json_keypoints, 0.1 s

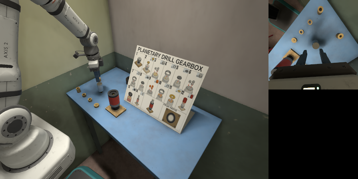R 515 69 127, 0 -1 -100, 79 62 -1, 44. Base. Camera 35 -482 593, 66 42 -63, 51 -86 -3
{"arm": {"points": [515.0, 70.0, 246.9, 490.0, 49.2, 127.1, 540.2, 88.4, 126.7]}, "base": [0.0, 0.0, 0.000]}

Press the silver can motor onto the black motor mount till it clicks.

{"arm": {"points": [518.7, 79.2, 227.3, 494.0, 59.0, 107.3, 544.2, 98.3, 107.3]}, "base": [0.2, 0.0, 0.000]}
